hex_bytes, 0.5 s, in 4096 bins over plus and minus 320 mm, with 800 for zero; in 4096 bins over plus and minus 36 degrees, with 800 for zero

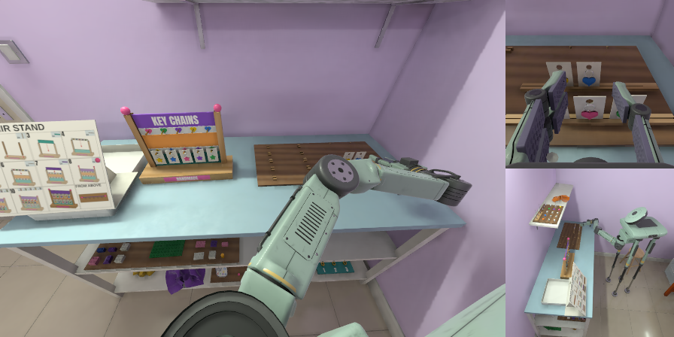R 522 435 538, -4 34 94, 100 0 5, 53. Base. Head -21 42. Camera 552, 0 66 75, 100 0 0

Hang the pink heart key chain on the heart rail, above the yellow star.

7F380680A7F77FF8058FC800800800800800
